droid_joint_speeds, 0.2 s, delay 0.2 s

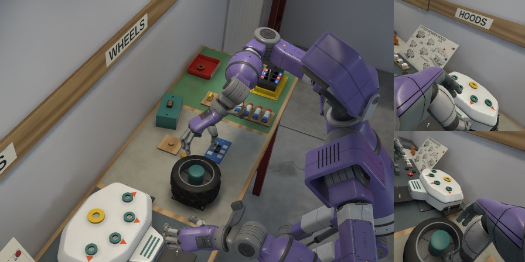R joints 120 33 -91 116 63 -61 70, 483 42 1049, -4 21 -98, 91 42 5, 66, tips 15 6 124, 24 87 126, 6 87 125, -10 40 66. L joints -21 70 53 123 71 -39 78, 479 369 1091, 50 -65 -57, -79 -61 -1, 53, tips 15 -13 124, 21 -81 125, 4 -81 125, -13 -81 122. Torso joints 441. Base. Camera 369 1076 2149, 9 -71 -70, -98 -19 7

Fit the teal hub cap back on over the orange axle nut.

[-0.27, 0.80, 0.11, 0.32, -0.11, 0.68, 0.64, 0.31, 0.000, 0.000, 0.000, 0.000, 0.000, 0.000, 0.000, 0.000, 0.000, 0.000, 0.000, 0.000, 0.01, 0.00, 0.04, 0.01, 0.02, -0.03, 0.00, 0.45, 0.000, 0.000, 0.000, 0.000, 0.000, 0.000, 0.000, 0.000, 0.000, 0.000, 0.000, 0.000, -0.009, 0.000, 0.000, 0.00]
